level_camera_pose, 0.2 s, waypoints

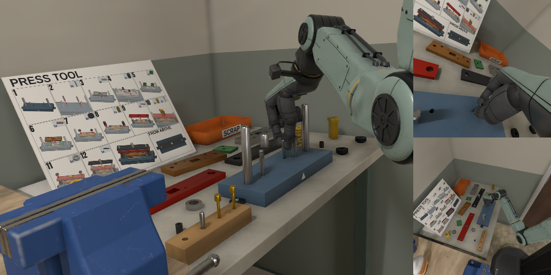R 158 236 857, 1 100 1, -33 -1 94, 0, tips 19 43 149, 22 67 150, 8 53 82, -14 50 73. Base. Camera 306, -2 24 97, 100 8 0
R540559464501600501467499594000t500500500i500500500m500500500r500500500 B500500500

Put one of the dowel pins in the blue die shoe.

R540560464t501503499i500497499m500500501r500500501
